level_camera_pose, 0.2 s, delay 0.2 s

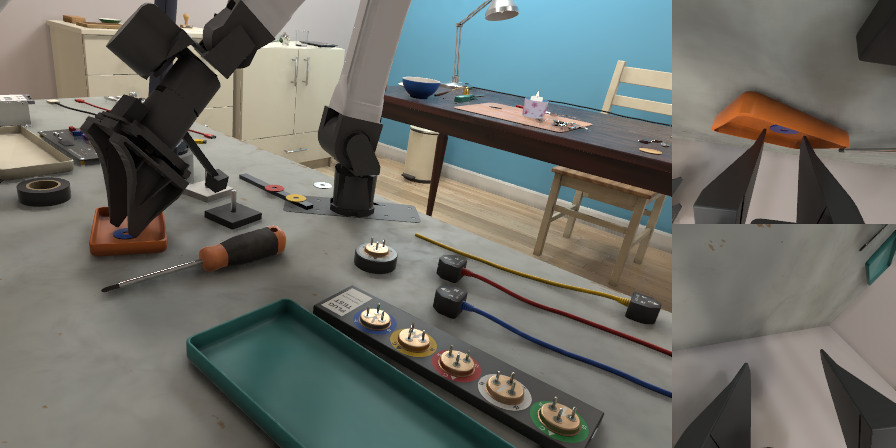R -523 152 500, 47 57 -67, 85 -49 18, 75. L -220 256 553, -45 70 -55, 76 -3 -65, 38. Camera 275, 4 39 92, 100 -9 0
R369538375547557433585451518075 L445564388455570445576497435038

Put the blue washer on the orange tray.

L446551390454568444576497435038
